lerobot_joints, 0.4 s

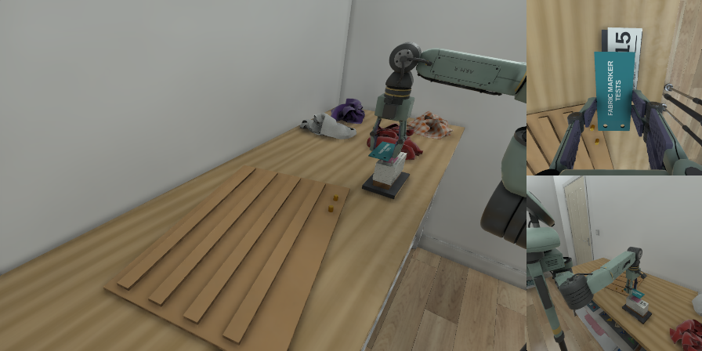R joints 100 104 -76 110 -72 98 97, 553 -303 143, 0 1 -100, -100 -10 0, 55. Torso joints 618. Base. Camera 296 501 479, 59 -64 -49, -73 -68 0
{"j1.pos": 100.0, "j2.pos": 103.6, "j3.pos": -76.4, "j4.pos": 109.8, "j5.pos": -72.2, "j6.pos": 97.7, "j7.pos": 96.9, "grip.pos": 46, "t1.pos": 618.2, "forward.pos": 0.0, "left.pos": 0.0, "turn_left.pos": 0.0}

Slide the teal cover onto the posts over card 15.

{"j1.pos": 102.1, "j2.pos": 102.3, "j3.pos": -77.9, "j4.pos": 104.8, "j5.pos": -75.1, "j6.pos": 98.3, "j7.pos": 90.3, "grip.pos": 39, "t1.pos": 618.8, "forward.pos": 0.0, "left.pos": 0.0, "turn_left.pos": 0.0}
